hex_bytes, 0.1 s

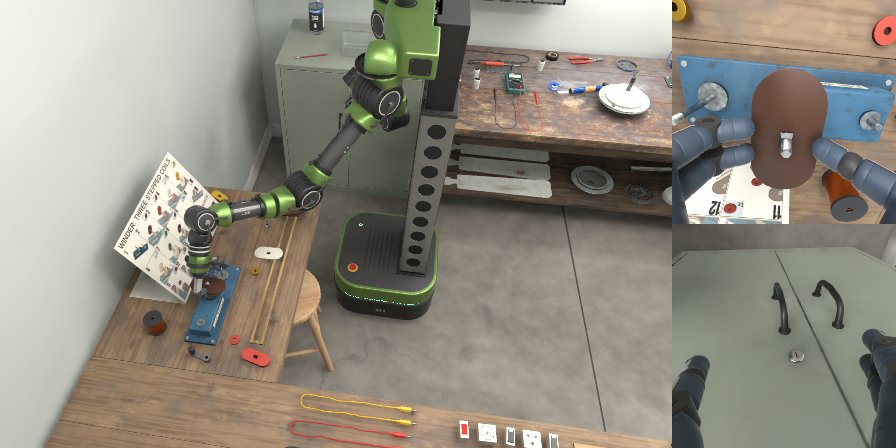R 116 1495 2052, -10 91 39, -99 -13 5, 126, tips 0 -75 146, 12 74 147, -12 74 147. L -400 1288 869, -1 100 1, -15 0 -99, 43, tips 0 30 129, 12 -30 131, -12 -30 131. Base. Camera 2175, 0 76 65, 100 1 0

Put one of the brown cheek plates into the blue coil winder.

800800800800800800000800800800800800800800800800800801820800800800C67800800800800800800800800800800800800
